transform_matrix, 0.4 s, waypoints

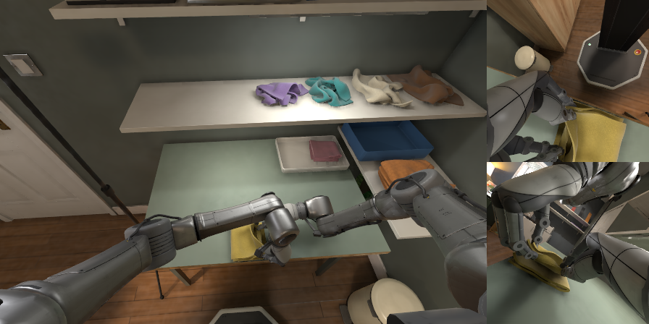R 465 -98 842, -3 67 -75, -3 74 67, 1, tips 18 48 134, 26 62 138, 7 70 134, -11 59 131. L 367 -94 838, 35 45 -82, 50 65 57, 0, tips 16 -37 136, 25 -54 136, 7 -54 136, -11 -51 131. Base. Camera 133 -7 1623, 65 -4 -76, -6 -100 0
right matrix: -0.999 -0.026 -0.027 0.465 -0.038 0.745 0.666 -0.098 0.003 0.667 -0.745 0.842; gripper: 0.001; thumb: 0.018 0.048 0.134; index: 0.026 0.062 0.138; middle: 0.007 0.070 0.134; ring: -0.011 0.059 0.131
left matrix: -0.791 0.501 0.351 0.367 0.612 0.648 0.454 -0.094 0.000 0.574 -0.819 0.838; gripper: 0.000; thumb: 0.016 -0.037 0.136; index: 0.025 -0.054 0.136; middle: 0.007 -0.054 0.136; ring: -0.011 -0.051 0.131
base: 0.000 0.000 0.000

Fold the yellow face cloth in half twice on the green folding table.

right matrix: -0.999 -0.027 -0.027 0.465 -0.038 0.745 0.666 -0.102 0.002 0.667 -0.745 0.842; gripper: 0.000; thumb: 0.019 0.062 0.129; index: 0.023 0.046 0.133; middle: 0.007 0.069 0.134
left matrix: -0.791 0.501 0.351 0.366 0.612 0.648 0.454 -0.096 0.000 0.573 -0.819 0.838; thumb: 0.019 -0.058 0.129; index: 0.023 -0.044 0.132; middle: 0.006 -0.048 0.133; ring: -0.011 -0.052 0.131
